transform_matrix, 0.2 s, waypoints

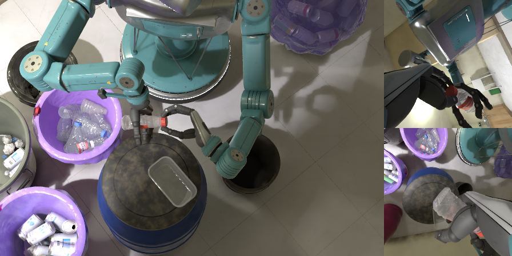R 603 -37 812, 87 17 -47, -49 24 -84, 42, tips 15 13 125, 21 83 126, 4 56 125. L 556 24 848, 1 -98 -19, 95 6 -30, 22, tips 16 -29 124, 24 -66 125, 6 -65 125. Camera 1076 81 2366, -32 1 -95, -11 99 5
right matrix: 0.031 -0.495 0.868 0.603 -0.955 0.240 0.171 -0.037 -0.293 -0.835 -0.465 0.812; gripper: 0.042; thumb: 0.015 0.013 0.125; index: 0.021 0.083 0.126; middle: 0.004 0.056 0.125
left matrix: -0.304 0.953 0.006 0.556 0.176 0.063 -0.982 0.024 -0.936 -0.297 -0.187 0.848; gripper: 0.022; thumb: 0.016 -0.029 0.124; index: 0.024 -0.066 0.125; middle: 0.006 -0.065 0.125

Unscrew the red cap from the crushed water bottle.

right matrix: 0.030 -0.500 0.866 0.602 -0.956 0.238 0.170 -0.037 -0.291 -0.833 -0.471 0.812; gripper: 0.030; thumb: 0.015 0.020 0.124; index: 0.021 0.077 0.125; middle: 0.004 0.049 0.124
left matrix: -0.304 0.953 0.005 0.555 0.176 0.061 -0.983 0.024 -0.936 -0.298 -0.186 0.848; gripper: 0.008; thumb: 0.017 -0.046 0.119; index: 0.023 -0.058 0.123; middle: 0.006 -0.056 0.122
